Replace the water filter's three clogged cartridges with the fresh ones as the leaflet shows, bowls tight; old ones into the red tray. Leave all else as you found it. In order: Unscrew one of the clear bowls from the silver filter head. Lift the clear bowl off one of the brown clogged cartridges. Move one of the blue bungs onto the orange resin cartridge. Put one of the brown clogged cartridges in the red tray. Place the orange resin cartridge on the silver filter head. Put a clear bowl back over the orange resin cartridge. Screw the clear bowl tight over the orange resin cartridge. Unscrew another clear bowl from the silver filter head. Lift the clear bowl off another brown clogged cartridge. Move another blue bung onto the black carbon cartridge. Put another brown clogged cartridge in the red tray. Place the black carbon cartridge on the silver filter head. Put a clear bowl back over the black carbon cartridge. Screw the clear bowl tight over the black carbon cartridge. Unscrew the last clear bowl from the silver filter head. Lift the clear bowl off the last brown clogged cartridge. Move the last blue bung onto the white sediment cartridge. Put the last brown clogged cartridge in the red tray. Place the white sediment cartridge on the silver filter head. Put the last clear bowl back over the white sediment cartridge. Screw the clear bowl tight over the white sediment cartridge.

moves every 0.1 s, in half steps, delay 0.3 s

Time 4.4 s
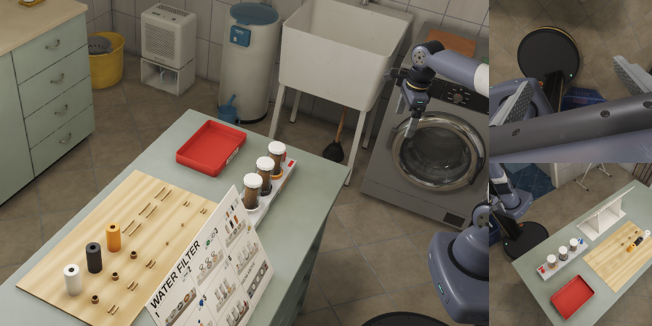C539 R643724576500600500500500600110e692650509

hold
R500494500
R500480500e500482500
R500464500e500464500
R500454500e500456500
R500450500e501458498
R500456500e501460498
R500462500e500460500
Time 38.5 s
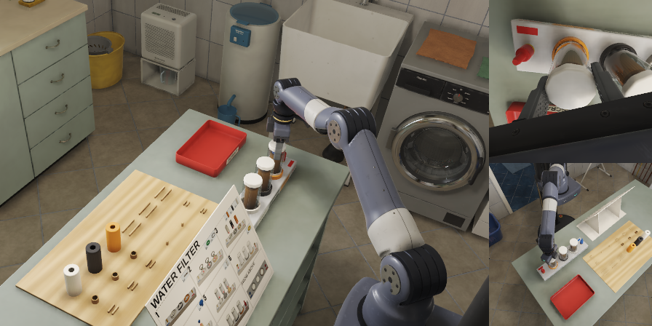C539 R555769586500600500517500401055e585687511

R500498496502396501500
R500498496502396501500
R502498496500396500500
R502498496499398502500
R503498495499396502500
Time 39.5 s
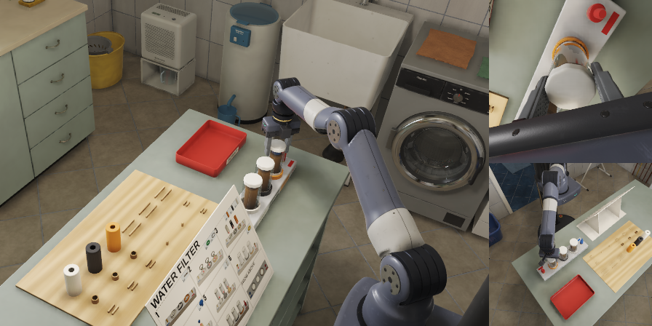C539 R554768587500600500586500552055e585687511

R503498495500398500500
R503498495500396500500
R503498497500396500500
R503498497500398500500
R503498497500396500500
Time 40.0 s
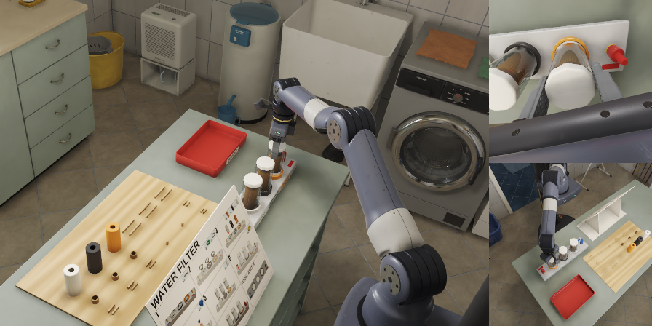C539 R554768586500600500505500600055e585686511

R503496497500402500500
R503494497500424500500
R503492497500452500500
R502494496500476500500
R501496498
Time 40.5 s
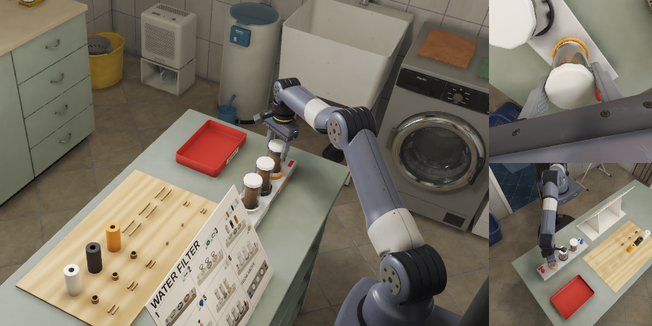C539 R554768586500600500423500564055e585686511

hold
hold
R501482498
R501466498
R501444498
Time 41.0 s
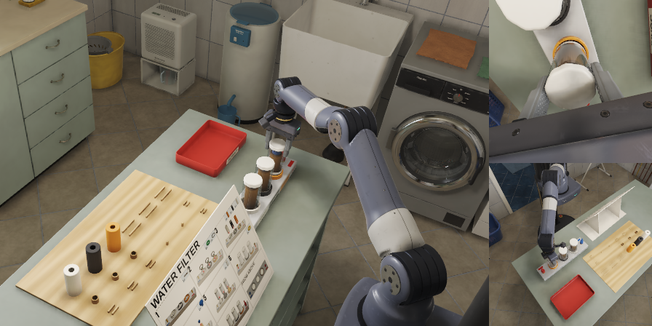C539 R555767586500600500414500551055e585686511

R502426496
R503408499
R505402498500502500500
R517420497500514500500
R530448496500526500500
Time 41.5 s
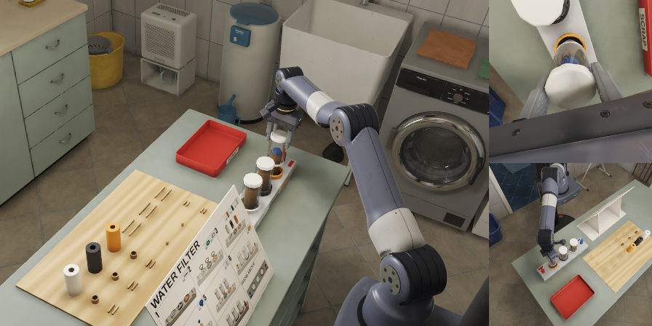C539 R555754586500600500414500551055e586681508

R538480498498532499500
R539504496498534499500
R540516494500536500500
R542520495500536500500
R542532495500534500500
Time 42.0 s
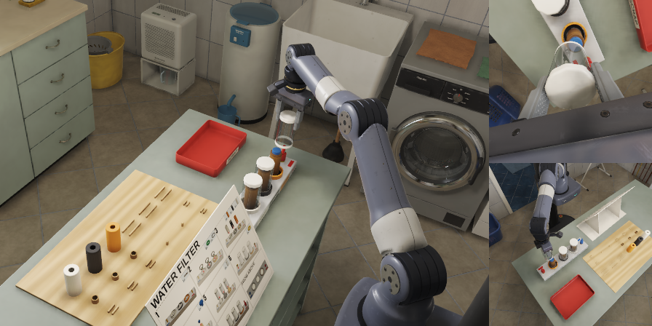C539 R561740586500600500425500567055e590676507

R541544497500534500500
R539552496500534500500
R540558494501536498500
R542560495501536498500
R539556496500534500500
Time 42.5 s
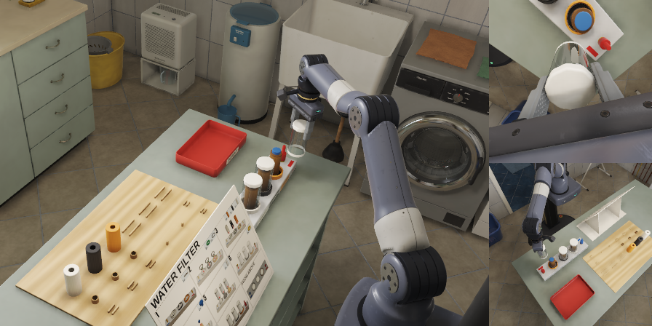C539 R572749585500600500451500587055e596673506

R537552495500530500500
R531546495500526500500
R523532497500520500500
R516520499500514500500
R508508497
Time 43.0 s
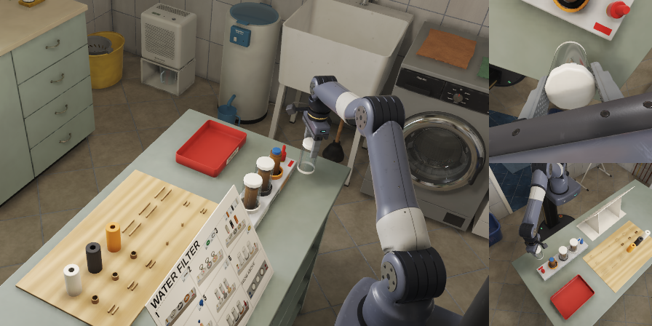C539 R582765585500600500480500598055e600675509

R502502496502502501500
hold
hold
R500510500
R500522500
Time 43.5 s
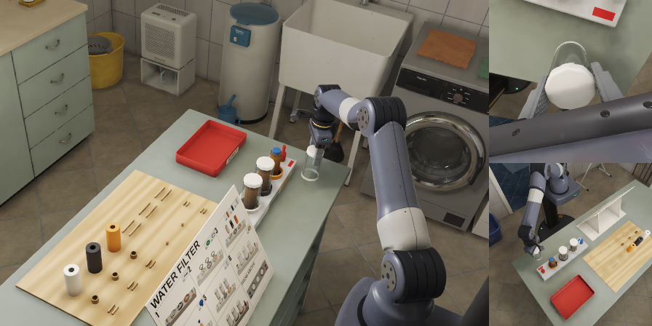C539 R585770584500600500489500599055e601675509

R501534498
R501538498
R499534497
R499522497
R501510498
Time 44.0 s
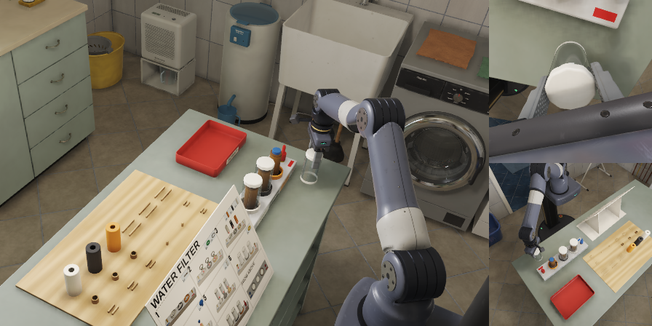C539 R585775585500600500489500599055e600679511

R501502498500500500521
hold
hold
hold
hold
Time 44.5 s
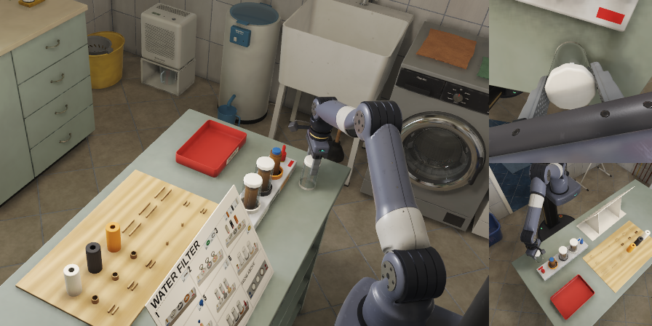C539 R585780585500600500489500599063e600680512

hold
R501492498500506500500
R501484498500512500500
R501472498500518500500
R501464498500524500500
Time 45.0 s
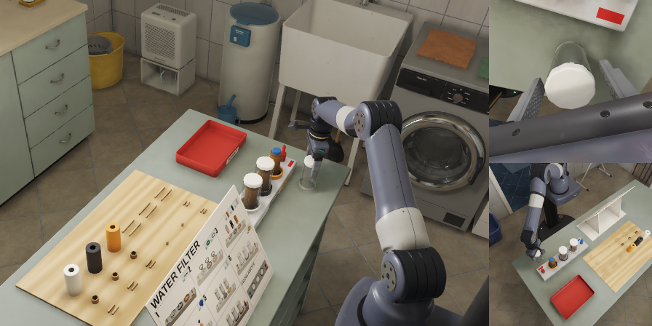C539 R585780585500600500491500600076e600680512

R501456498500532500500
R501452498500536500500
R498450499500536500500
R495454497502536501500
R485462500505536503500
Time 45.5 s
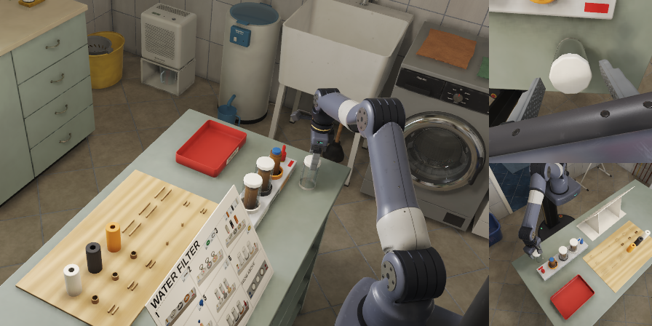C539 R585770585500600500516500599076e601676510

R476470500507534503472
R466478502510534507500
R460482501514534508500
R458484500514532508500
R457484502513532510500
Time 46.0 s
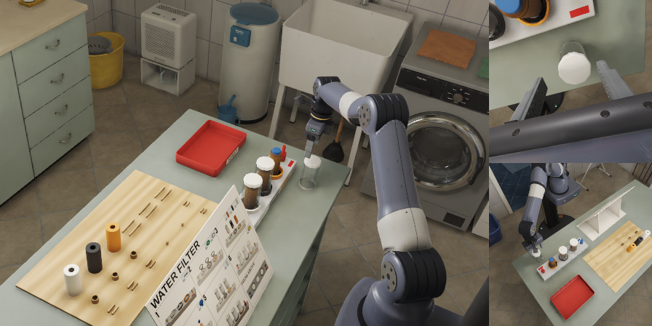C539 R579761585497600506548496588061e599671506

R459486503512532512500
R460484501514532513500
R458484500514532513500
R458482500511532514500
R457482502511530514500
